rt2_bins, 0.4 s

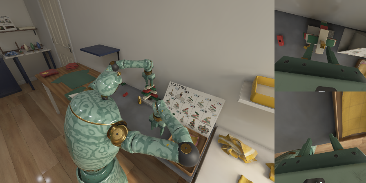R 393 -247 101, 0 0 -100, 21 -98 0, 59. L 645 120 210, 19 4 -98, 20 -98 0, 41. Base. Camera -44 -625 789, 50 67 -55, 80 -60 -1

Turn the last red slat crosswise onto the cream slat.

0 128 128 128 128 128 128 118 85 164 129 132 104 136 159 128 128 128
